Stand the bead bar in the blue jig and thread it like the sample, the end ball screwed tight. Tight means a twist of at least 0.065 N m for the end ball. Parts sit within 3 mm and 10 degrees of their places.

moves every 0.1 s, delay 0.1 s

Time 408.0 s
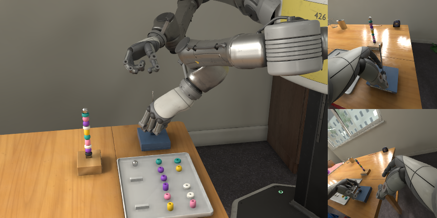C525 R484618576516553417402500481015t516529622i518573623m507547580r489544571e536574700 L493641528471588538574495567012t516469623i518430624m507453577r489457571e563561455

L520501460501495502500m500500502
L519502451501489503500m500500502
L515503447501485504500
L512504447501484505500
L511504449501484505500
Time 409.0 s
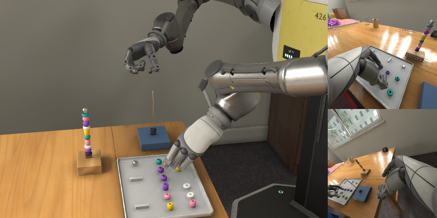C525 R484618576516553417402500481015t516529622i518573623m507547580r489544571e537574700 L504644486450582527547500588012t516469623i518430624m507453580r489457571e586565433

hold
hold
hold
hold
L494504502500499500500
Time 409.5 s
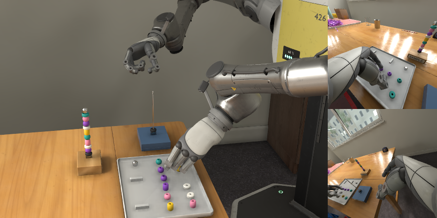C525 R484618576516553417402500481015t516529622i518573623m507547580r489544571e537574700 L505644485449582526546500589012t516469623i518430624m507453580r489457571e587564432

L488509505499499499500
L486511506
L489510505
L493510503
L496509502
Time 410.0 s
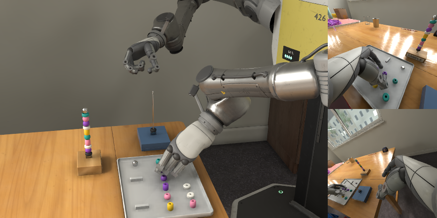C525 R484618576516553417402500481015t516529622i518573623m507547580r489544571e537574700 L499648487450583525545500589012t516469623i518430624m507453580r489457571e582568436

L499506502
hold
hold
hold
Lt500499500i500501500
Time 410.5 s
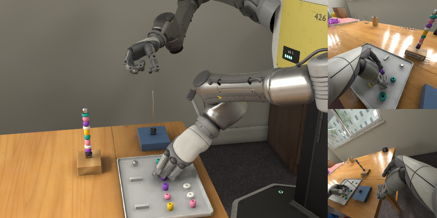C525 R484618576516553417402500481015t516529622i518573623m507547580r489544571e537574700 L498651488450583525545500589011t516469623i518430624m507453580r489457571e580570437

Lt501496500i501505500
Lt501495500i501506500
Lt501494500i501506500
Lt501494500i501506500
Lt500499499i500502499
Lt500497499i500504498m500500499
